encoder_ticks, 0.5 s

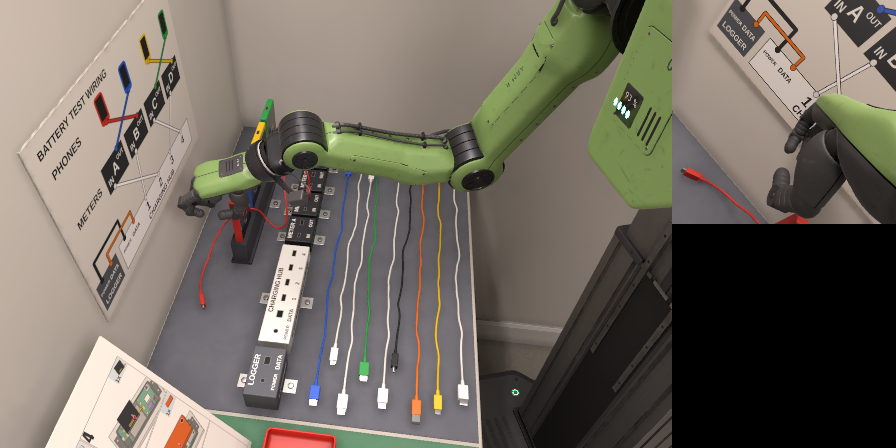R joints 14 12 97 -57 1, 613 -258 162, 30 -19 -94, 95 -1 30, 10, tips 18 29 107, 18 65 108, 6 44 74, -10 40 66. Torso joints 834. Base. Camera 526 412 824, -13 -68 -73, -98 18 0
2209,2179,3156,1398,2063,10,18,29,107,18,65,108,6,44,74,-10,40,66,834,0,0,2048

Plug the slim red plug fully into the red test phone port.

2346,2120,2761,1499,2287,11,18,29,107,18,65,108,6,44,74,-10,40,66,834,0,0,2048
